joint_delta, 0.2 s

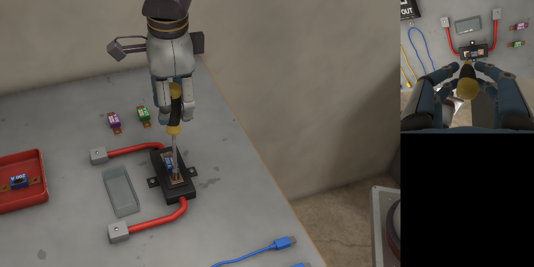R joints -3 13 94 0 73 67, 816 29 219, 0 0 -100, 44 -90 0, 27, tips 19 -22 146, 18 21 147, -18 22 146, -18 -21 147. Torso joints 307. Base. Camera 643 572 715, 16 -69 -70, -97 -23 0

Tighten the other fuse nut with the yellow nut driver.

R500500500501500190499t499500500i500500500m500500500r500500500 B500500500
